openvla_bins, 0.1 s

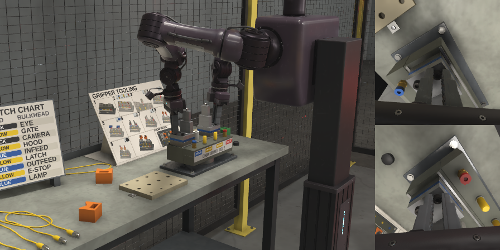R 115 -19 2110, -9 97 23, 35 24 -91, 12. L -47 17 1969, 7 96 27, -28 -25 93, 12. Base. Camera 657, 1 -97 -25

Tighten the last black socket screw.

128 128 128 128 168 139 15 128 128 128 127 168 139 15 128 128 128
